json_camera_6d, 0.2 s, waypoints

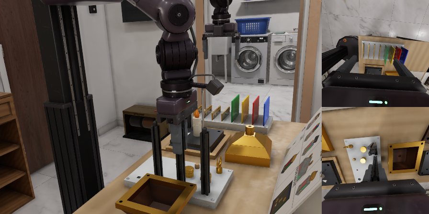R 43 89 646, 7 95 29, -47 29 -83, 16. L 229 -195 1093, 6 95 29, 88 9 -47, 110. Base. Camera 376, -6 -95 -29
{"right": {"position": [0.043, 0.089, 0.646], "rotation": [0.878, 0.084, -0.472, -0.475, 0.286, -0.832], "gripper": 0.016}, "left": {"position": [0.229, -0.195, 1.093], "rotation": [0.471, -0.285, 0.835, 0.880, 0.089, -0.467], "gripper": 0.110}, "base": [0.000, 0.000, 0.000]}

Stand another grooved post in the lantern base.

{"right": {"position": [0.043, 0.088, 0.646], "rotation": [0.878, 0.084, -0.472, -0.475, 0.286, -0.832], "gripper": 0.000}, "left": {"position": [0.229, -0.195, 1.093], "rotation": [0.471, -0.284, 0.835, 0.880, 0.089, -0.467], "gripper": 0.110}, "base": [0.000, 0.000, 0.000]}
